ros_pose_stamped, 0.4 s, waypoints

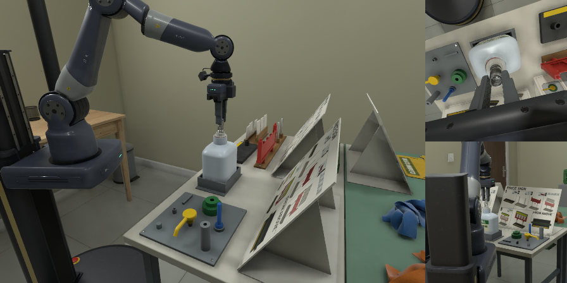R 567 19 238, 0 0 -100, 43 90 0, 20. Camera 558 -749 450, -2 93 -35, 100 2 0
pose: {position: {x: 0.5674, y: 0.0194, z: 0.2375}, orientation: {x: -0.222, y: -0.975, z: -0.002, w: 0.001}}
gripper: {position: 0.0205}

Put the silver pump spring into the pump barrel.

pose: {position: {x: 0.5671, y: 0.0192, z: 0.2327}, orientation: {x: -0.222, y: -0.975, z: -0.002, w: 0.000}}
gripper: {position: 0.0001}
